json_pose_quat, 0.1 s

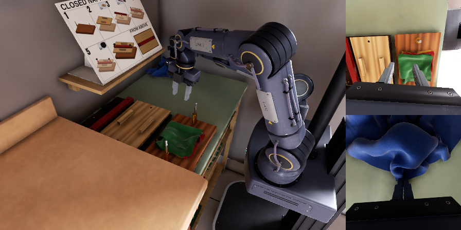R 709 -332 14, 8 -5 -100, -55 -83 0, 2. L 469 100 197, 10 -5 -99, -98 15 -11, 45. Base. Camera 161 797 680, 35 -71 -61, -89 -45 1
{"right": {"position": [0.709, -0.332, 0.014], "rotation": [0.013, 0.956, -0.289, 0.047], "gripper": 0.002}, "left": {"position": [0.469, 0.100, 0.197], "rotation": [0.023, -0.652, 0.756, -0.053], "gripper": 0.045}, "base": [0.000, 0.000, 0.000]}

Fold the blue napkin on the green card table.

{"right": {"position": [0.700, -0.326, 0.023], "rotation": [0.016, 0.956, -0.288, 0.060], "gripper": 0.000}, "left": {"position": [0.469, 0.099, 0.197]}}
